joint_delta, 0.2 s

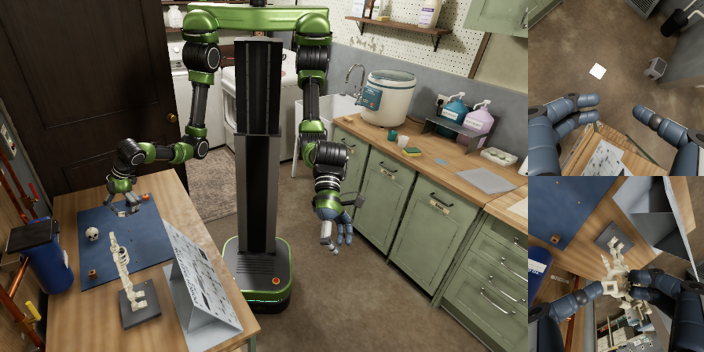R joints 25 11 106 -23 -90 -103, 553 -448 335, 39 11 -91, 14 97 18, 29, tips 0 -23 128, 12 23 130, -12 23 130. L joints 0 45 76 7 -61 140, 843 250 515, 44 30 -85, 82 -52 24, 40, tips 0 29 129, 12 -28 131, -12 -28 130. Torso joints 825. Base. Camera 1363 72 1069, -83 -2 -55, -4 100 2

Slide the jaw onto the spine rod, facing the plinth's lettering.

R428617394475528326485t500506498i500494497m500493497 L500500500501500500501t500500500i500500500m500500500 B500500500
